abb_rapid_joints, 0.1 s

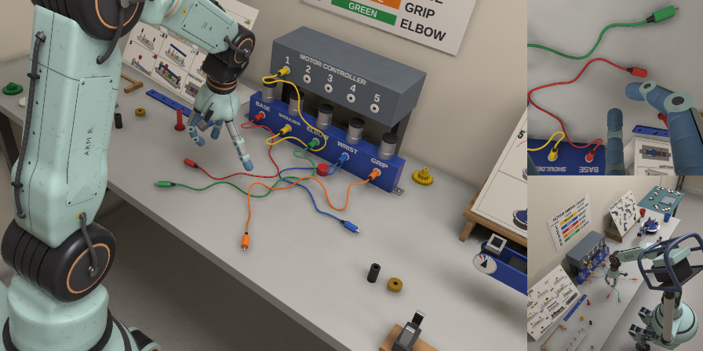R joints -7 -1 114 11 52 -83, 385 90 104, 3 18 -98, 11 98 18, 90, tips 0 -118 122, 18 10 147, -18 10 147. Torso joints 118. Base. Camera -253 -500 729, 63 44 -64, 62 -78 8
MoveAbsJ [-7.2,-0.6,114.2,10.7,51.8,-82.8], vmax, fine, tool0;
g_MoveTo 90.5;
Set_thumb [0.0,-117.8,121.6];
Set_index [18.2,10.3,146.7];
Set_middle [-18.3,10.4,146.7];
Set_torso [117.8];
Set_base [0.0,0.0,0.0];

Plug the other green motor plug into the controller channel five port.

MoveAbsJ [-8.6,-1.4,115.2,10.3,54.3,-94.4], vmax, fine, tool0;
g_MoveTo 90.7;
Set_thumb [0.0,-117.9,121.5];
Set_index [18.3,10.3,146.7];
Set_middle [-18.5,10.7,146.7];
